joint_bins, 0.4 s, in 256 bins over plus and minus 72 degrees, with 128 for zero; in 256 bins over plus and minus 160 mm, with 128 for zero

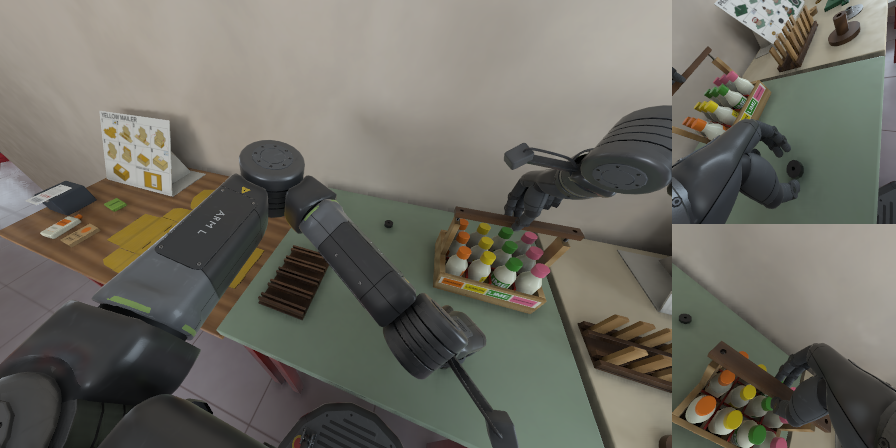R joints 121 44 -109 104 75 -67 62, 543 -189 197, 1 -3 -100, 100 2 1, 20, tips 15 29 124, 23 63 125, 6 63 125, -10 43 56, -22 42 51. L joints 98 6 -106 126 46 -69 88, 294 -110 40, 0 0 -100, -72 70 0, 41, tips 15 -19 124, 24 -74 125, 7 -75 125, -10 -40 66, -21 -39 60. Torso joints 268. Base. Camera 102 28 513, 67 27 -69, 35 -94 -2

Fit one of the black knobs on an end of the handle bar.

126 128 127 128 127 129 129 13 128 128 128 128 128 128 128 128 128 128 128 128 128 128 128 125 128 126 127 124 128 129 97 128 125 128 128 130 128 128 130 128 128 128 128 128 128 128 128 128 128 128
